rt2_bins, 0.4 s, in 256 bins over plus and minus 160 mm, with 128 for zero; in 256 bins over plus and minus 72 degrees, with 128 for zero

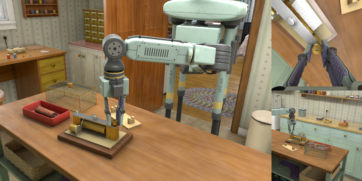R 778 -121 946, 0 0 -100, -74 67 0, 23. Base. Camera 1394 254 1331, -84 -41 -36, -44 90 2

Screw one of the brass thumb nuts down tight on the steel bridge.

0 128 128 128 128 128 44 212 128 128 128
